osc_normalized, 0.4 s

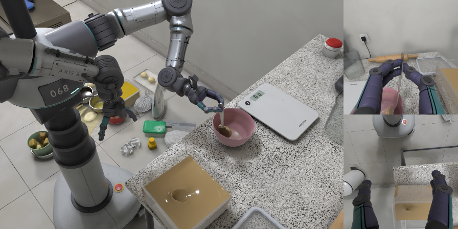R 271 49 929, 0 0 -100, 0 100 0, 83, tips 0 -50 96, 8 49 97, -8 49 97. L 414 276 945, 100 9 3, 9 -97 -23, 0, tips 0 5 96, 8 -2 95, -8 -2 94. Camera 717 -186 1512, -49 46 -74, 68 73 0

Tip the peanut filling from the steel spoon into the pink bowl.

[0.000, 0.000, 0.000, 0.000, 0.000, 0.000, -1.00, 0.000, 0.000, 0.000, 0.000, 0.000, 0.000, 0.000, 0.000, 0.000, 0.047, -0.120, -0.025, 0.027, 0.076, -0.214, 1.00, 0.000, 0.000, 0.000, 0.000, -0.006, 0.011, 0.000, 0.000, 0.006]
